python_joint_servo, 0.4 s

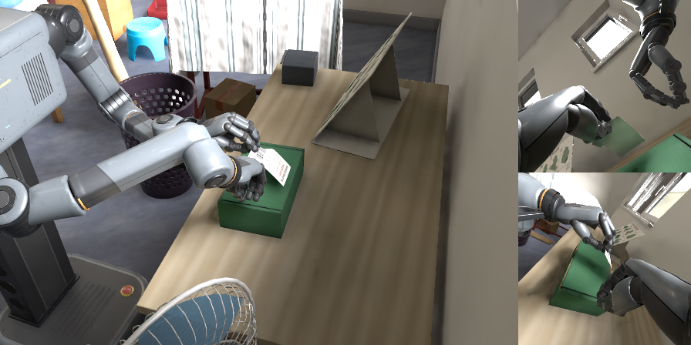R joints 63 32 -45 75 89 -66 -35, 661 9 151, 3 13 -99, 21 97 13, 0, tips 17 40 124, 24 52 124, 6 50 124, -13 51 121. L joints 6 18 -28 103 -74 -37 86, 633 134 182, 88 9 -47, -47 -4 -88, 0, tips 17 -43 123, 24 -54 124, 6 -54 125, -13 -49 119. Torso joints 646. Base. Camera 1008 -765 926, -28 71 -64, 93 36 -2
right.servo_j([1.099, 0.556, -0.780, 1.310, 1.558, -1.144, -0.614])
right.gripper.move(0.000)
right.move_thumb(0.017, 0.040, 0.124)
right.move_index(0.024, 0.052, 0.124)
right.move_middle(0.006, 0.050, 0.124)
right.move_ring(-0.013, 0.051, 0.121)
left.servo_j([0.104, 0.323, -0.482, 1.798, -1.288, -0.652, 1.506])
left.gripper.move(0.000)
left.move_thumb(0.017, -0.043, 0.123)
left.move_index(0.024, -0.054, 0.124)
left.move_middle(0.006, -0.054, 0.125)
left.move_ring(-0.013, -0.049, 0.119)
torso.move(0.646)
base.move(0.000, 0.000, 0.000)

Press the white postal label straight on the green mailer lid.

right.servo_j([1.187, 0.411, -0.818, 1.108, 1.539, -1.141, -0.676])
right.move_thumb(0.017, 0.043, 0.122)
right.move_index(0.024, 0.049, 0.124)
right.move_middle(0.006, 0.049, 0.124)
right.move_ring(-0.013, 0.052, 0.121)
left.servo_j([0.072, 0.334, -0.509, 1.732, -1.420, -0.656, 1.663])
left.move_thumb(0.021, -0.064, 0.113)
left.move_index(0.023, -0.040, 0.118)
left.move_middle(0.006, -0.044, 0.120)
left.move_ring(-0.013, -0.049, 0.120)
